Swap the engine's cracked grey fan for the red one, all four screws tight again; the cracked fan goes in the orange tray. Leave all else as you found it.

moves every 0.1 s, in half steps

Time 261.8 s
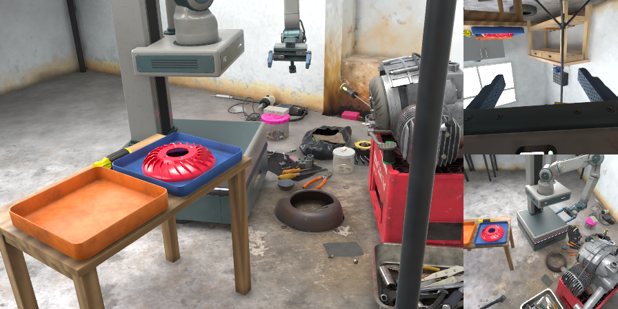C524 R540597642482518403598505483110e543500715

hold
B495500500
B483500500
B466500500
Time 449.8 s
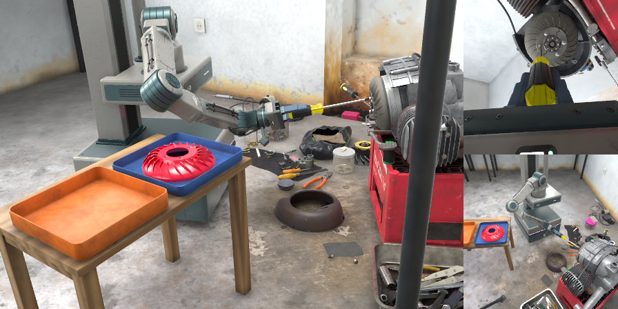C524 R555633635597482486523578558031e443596592

R503500502413518511500
R503500502389522515500
R503500500388522517500
R503500500388522517500
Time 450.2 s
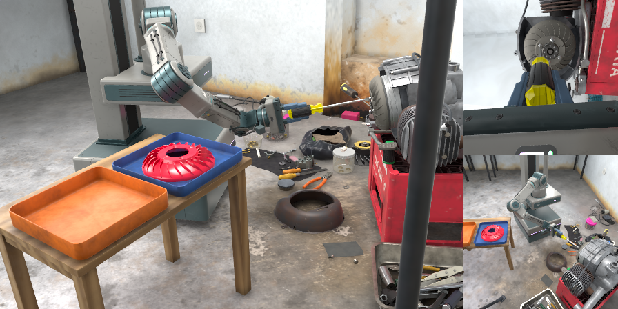C524 R555633636597482485516598486031e452589591

R504502498387522516500
R502500497387522516500
R502500497387522516500
R502498497388522517500
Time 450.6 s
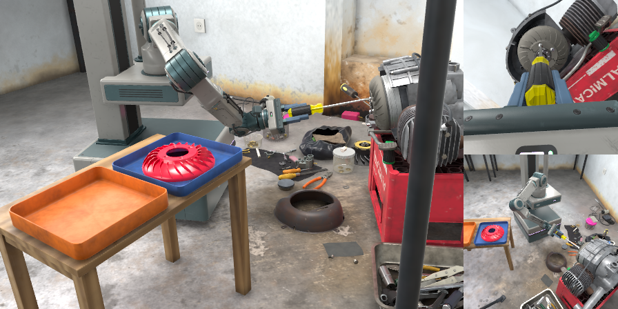C524 R555634636597482485499559420031e462582592

R502500497388522517500
R501498496387522516500
R501498496387522516500
R502496497388522517500e552460518
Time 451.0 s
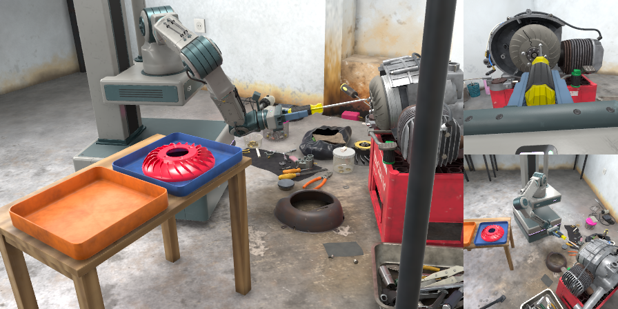C524 R555634635597482485482485403031e474574595

R502496497388522517500
R502496497388520517500
R502496497395520515500
R501496498431514510500
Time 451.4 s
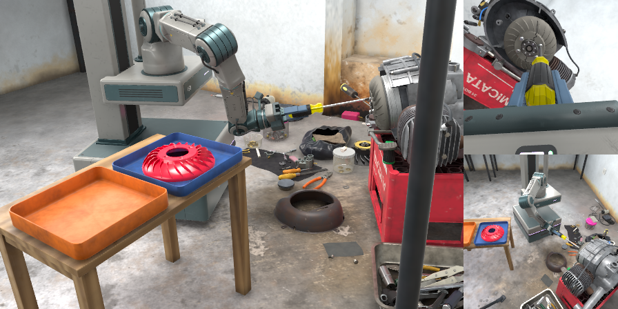C524 R554633634597482485477427436031e485567601

R501498498471506505500
R494500501
R488502503508498499500
R488502503549492492500
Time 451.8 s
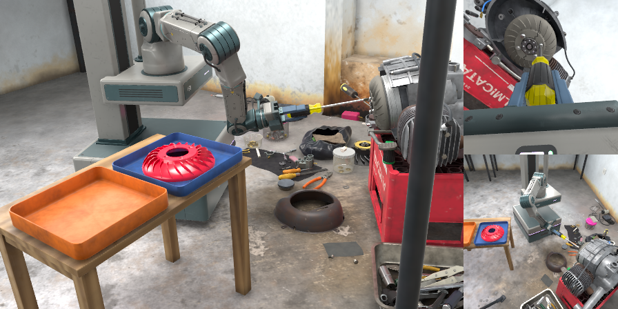C524 R553633635597482485477421443031e486566602

R494500501592482486500e445530470
R500498500619478481500
R502498501624476480500
R502498504624476480500
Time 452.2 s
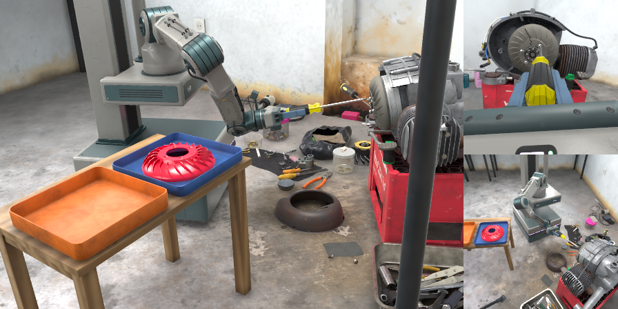C524 R553633635597482485481480404031e475572596

R500498503623476482500
R500498500625476483500e432542483
R500498500626474481500
R500500500624476480500
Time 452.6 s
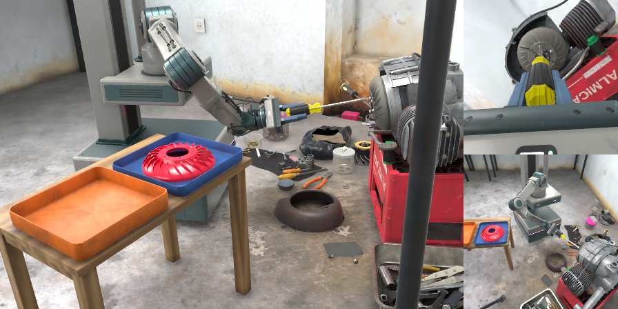C524 R553633635597482485502571429031e462581592

R500500503623476482500
R500500500623476482500
R500498500624476480500
R498498499626476481500
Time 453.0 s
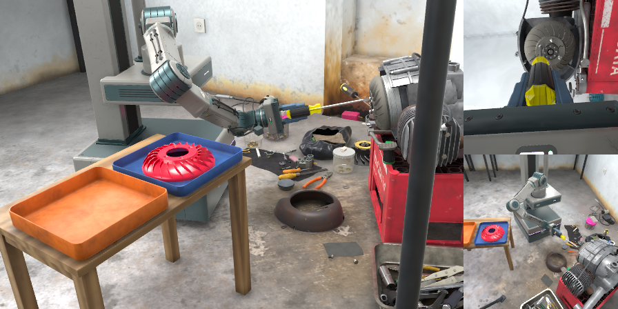C524 R553633635597482485520598509031e451589591

R500498500618476482500
R501498498585484488500
R504500501546492493500
R504498501518496496500
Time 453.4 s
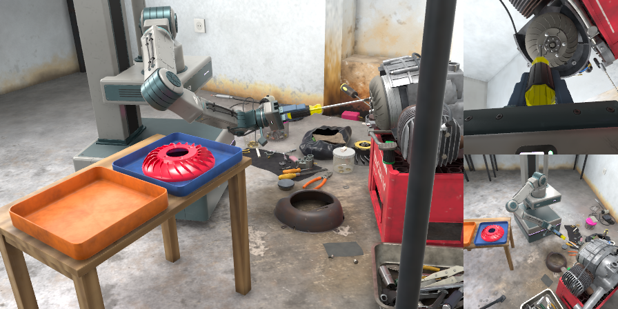C524 R554633635597482485523578558031e444594592

R503498502
R502496504
R504496505
R504498505
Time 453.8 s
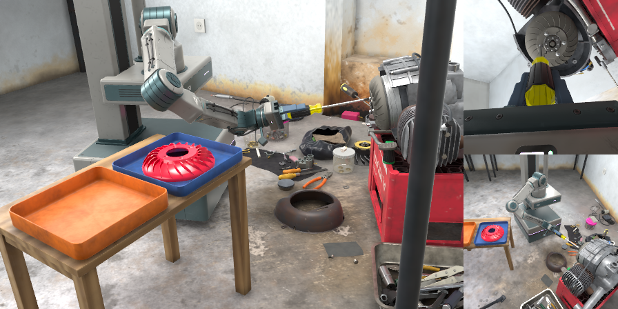C524 R554633636597482485523578559031e444595592

R504498505
R502498507
R504496505
R504498501
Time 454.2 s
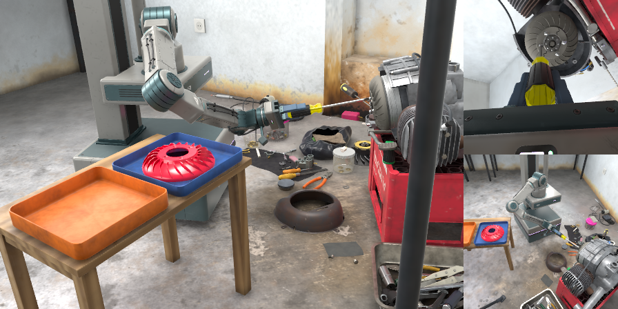C524 R554633636597482485524578559031e444595592

R506498495
hold
hold
hold
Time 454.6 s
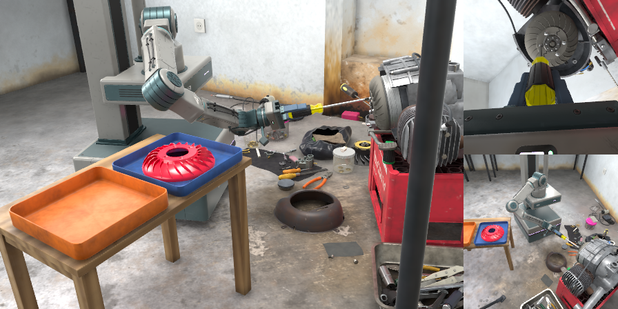C524 R554633636597482485523578559031e445595592

R503500500458508505500
R504502501415516512500
R503502500389520515500
R503502500387520516500
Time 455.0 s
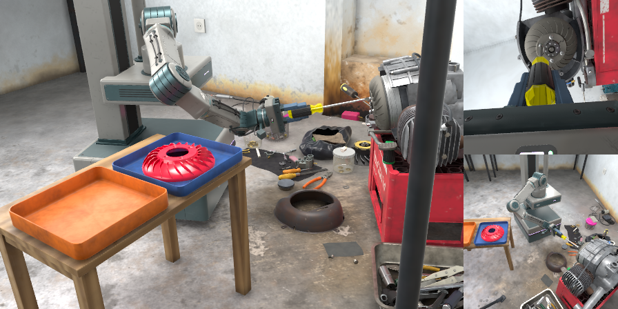C524 R555633636597482485519598506031e450591592

R504502498385522517500
R503502500387522516500e547464501
R502500497387520516500
R502500497387520516500
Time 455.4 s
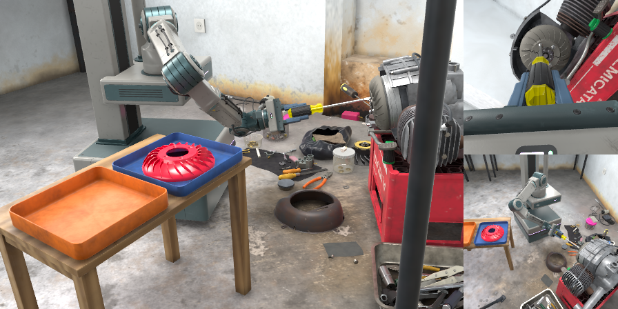C524 R555634636597482486504574433031e460583592

R502500497387522516500
R502498497387522516500
R502498494387522516500
R502496494388522517500
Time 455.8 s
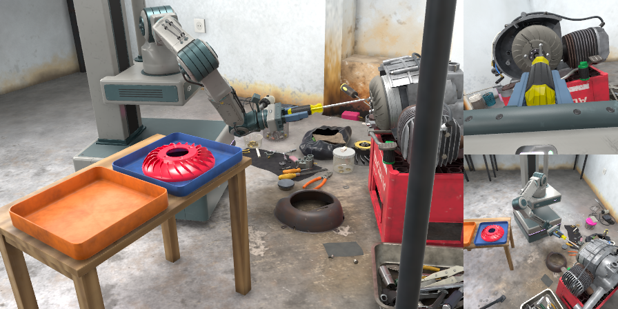C524 R555634635597482486486505401031e471576594

R502496494387520516500
R501496496387522516500
R502496497387522516500
R502494497395520515500
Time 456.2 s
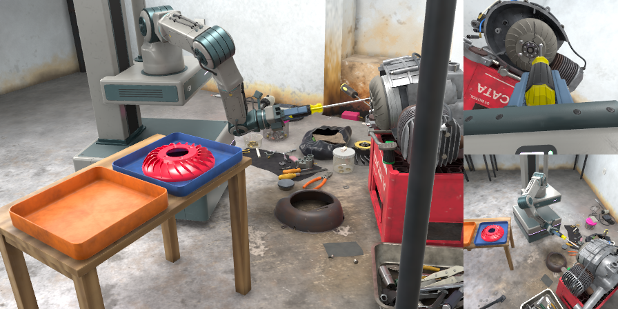C524 R554633635597482485477433429031e483568600

R502494497430512509500
R501496498
R494500501e495504496
R487500500507498498500
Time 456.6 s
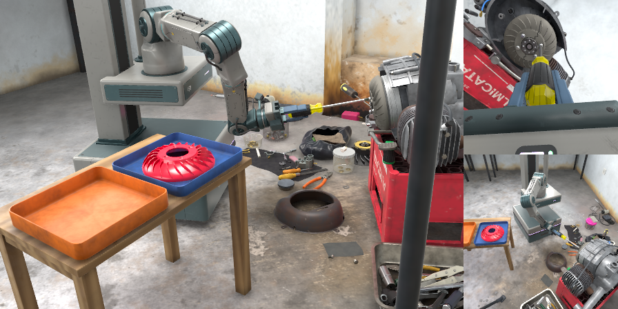C524 R554633634597482485477419446031e487565602

R488500503547492491500
R495498504592482486500
R500500503619478481500
R500498503623476482500
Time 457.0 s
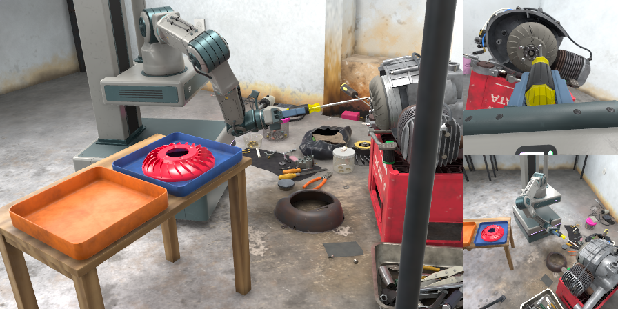C524 R553633635597481485479459411031e479570597

R500498503625476483500e430540473
R500498503625474483500
R500498503623476482500
R501498506623476482500
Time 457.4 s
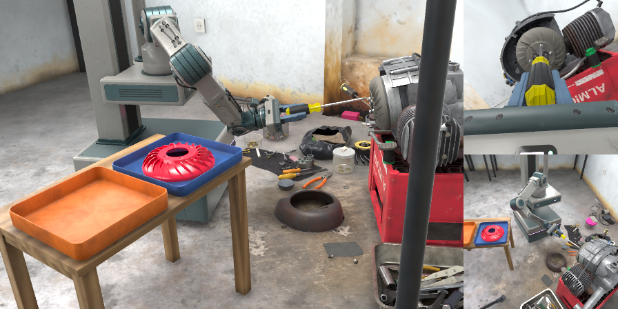C524 R553633636597482485497553415031e466578593

R499498504626476481500
R500498503626476481500
R500498500624476480500
R500498500623476482500
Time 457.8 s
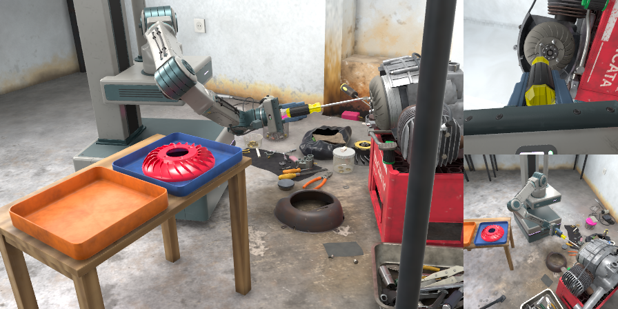C524 R553633636597482485517598487031e455587591

R500500500623476482500e445544503
R500498500618476482500
R503500500585484488500
R504498498546490493500
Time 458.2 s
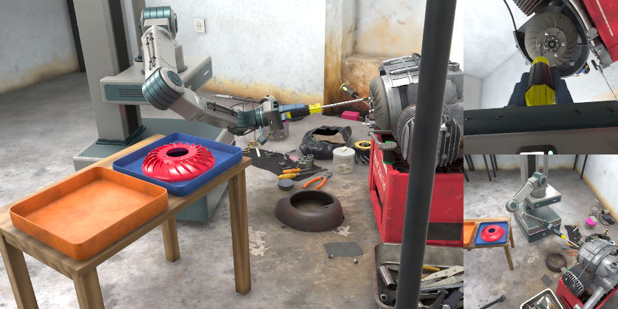C524 R554633636597482485523581555031e445594592

R504498498518496496500
R502498497
R502500497
R502500494
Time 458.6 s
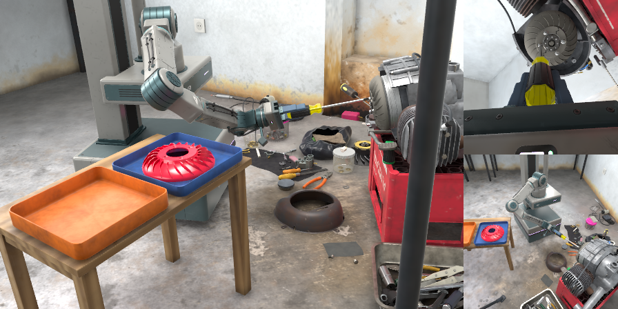C524 R554633636597482486523578559031e444594592

R502500494
R502500494
R501500493
R502500494
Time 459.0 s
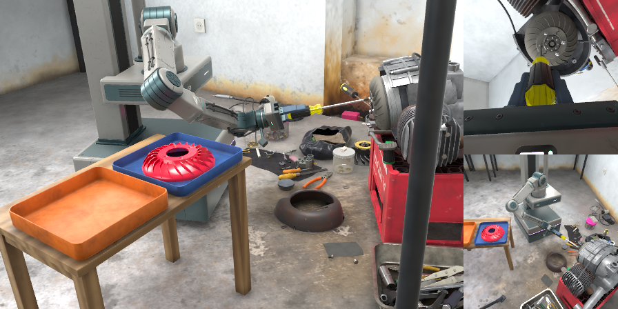C524 R554633635597482487523578559031e444594592

R506498499
R508496503
hold
hold
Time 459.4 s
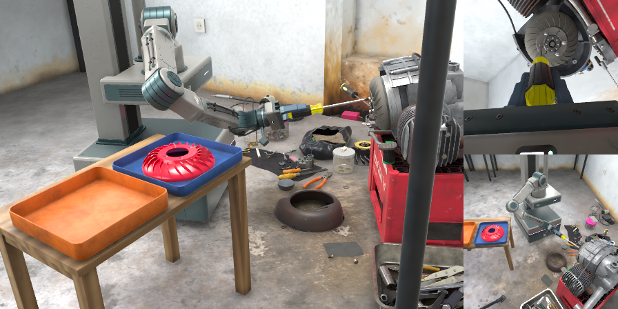C524 R554633635597482486523578559031e445594592

hold
R504500501458510505500
R503502502415518512500
R504502501389522515500
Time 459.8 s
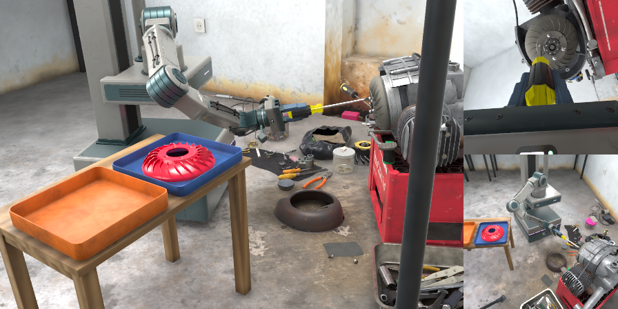C524 R554633636597482485523591535031e448593592

R503502500385522517500
R504502498385522517500
R502500497385522517500
R502500497388522517500
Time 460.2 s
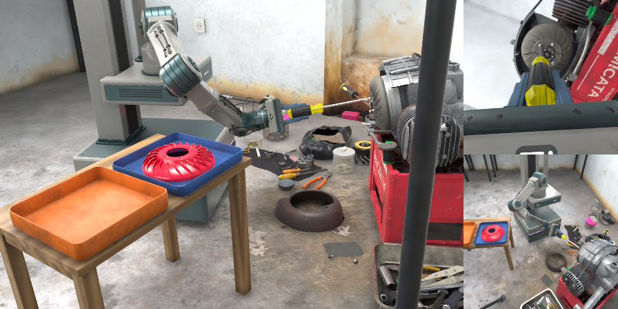C524 R555634636597482486508585448031e458585592

R502500497388522517500
R502500497387522516500e551464509
R502500494385522517500
R502498494385522517500
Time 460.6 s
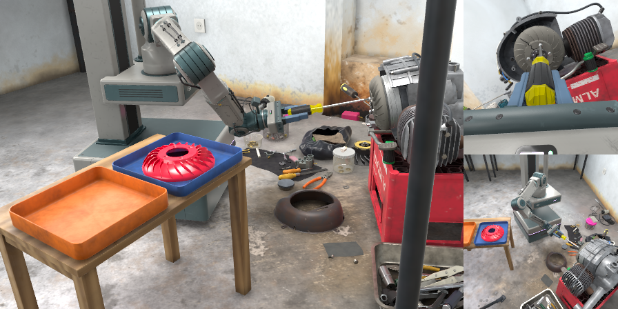C524 R554634635597482486490525404031e469577594

R502498494387522516500
R502498497387522516500
R502496497387522516500
R502494497387522516500
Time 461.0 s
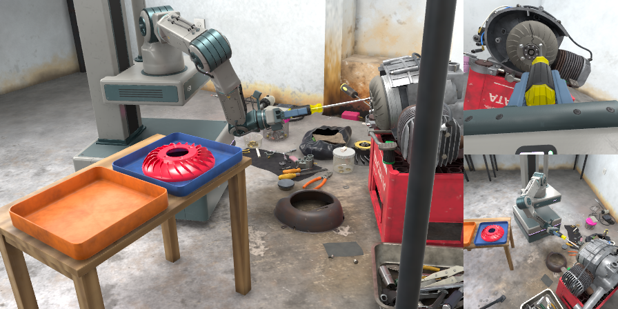C524 R554634635597482485479457412031e480570598

R501494496394520516500e552468530
R502496497429512510500
R501498498469506504500
R494500501e495504496
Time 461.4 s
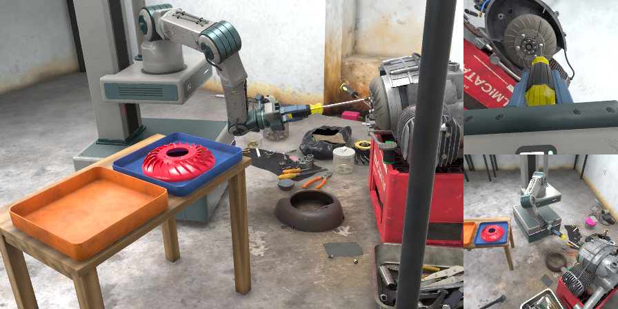C524 R554633634597482485477419446031e487565602

R488500503507500498500e472512481
R489500501549490492500e440530466
R494500501592482486500
R499498502618478482500
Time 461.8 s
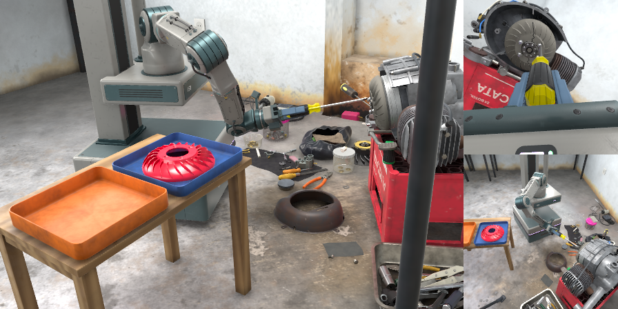C524 R553633635597482485478449417031e478570597

R500500503623476482500
R502498501624476480500
R500500500624476480500
R499498502626476481500
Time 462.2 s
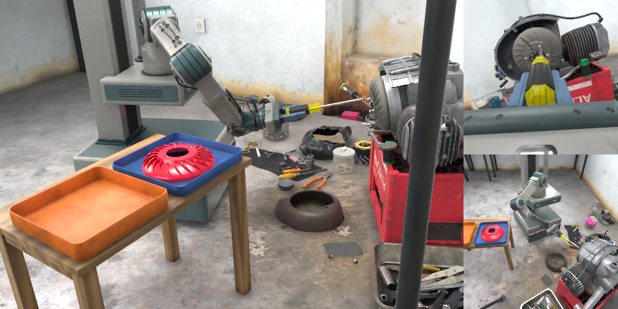C524 R553633635597482485492534406031e466578593

R499498502625474483500e447530490
R502498501623474482500
R502500501624476480500
R500500500626476481500
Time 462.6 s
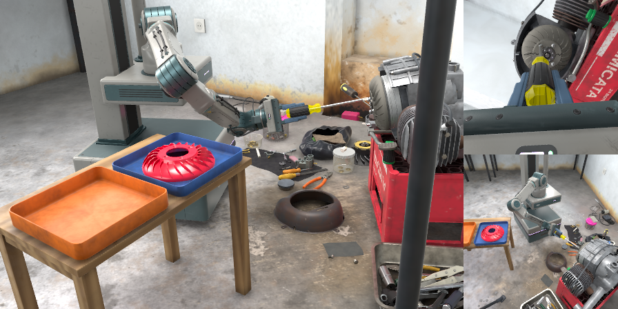C524 R553633635597482485512593466031e456585591

R500498500626476481500
R500498500623476482500
R500498500618478482500
R501498498584484487500
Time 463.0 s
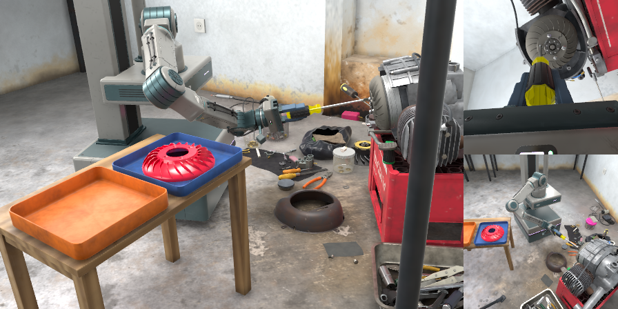C524 R553633635597482485523589540031e445593592

R504498498546490493500
R504498501518496496500
R503498502
R504498505
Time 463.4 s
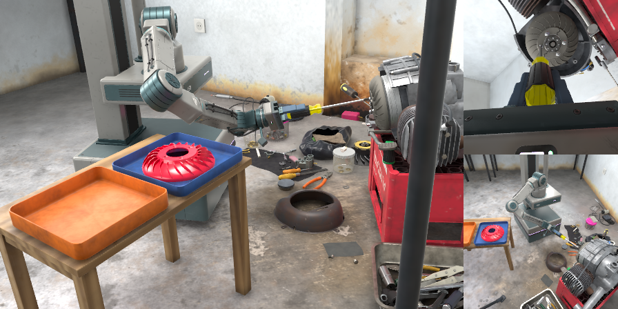C524 R553633635597482485524577559031e443595592

R504498505
R504498505
R504496505
R504496505
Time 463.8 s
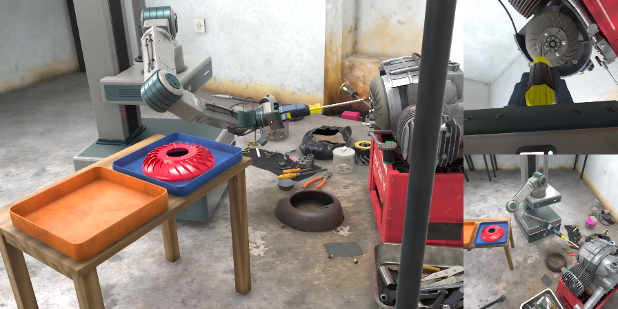C524 R553633636597482484524577559031e444596592

R504496505
R507498501
R508498496
R506500495
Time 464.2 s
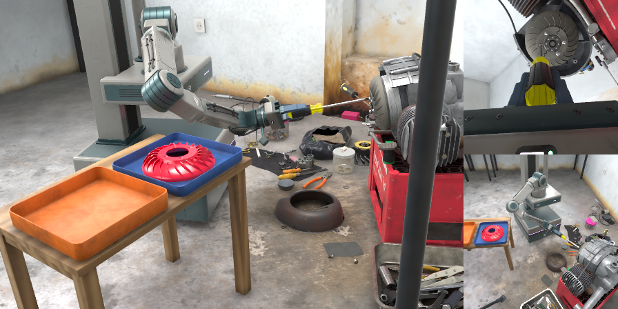C524 R554633636597482485524577559031e444596592

hold
hold
hold
R503500500457508507500
R503502500413516514500
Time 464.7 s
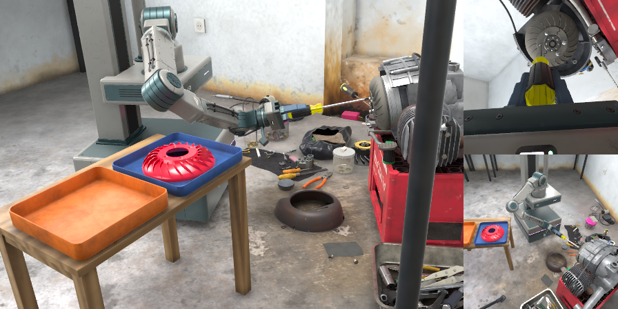C524 R554633636597481485523582552031e445595592

R503502500388522517500
R503502500385522517500
R503502500385522517500
R504502498387522516500
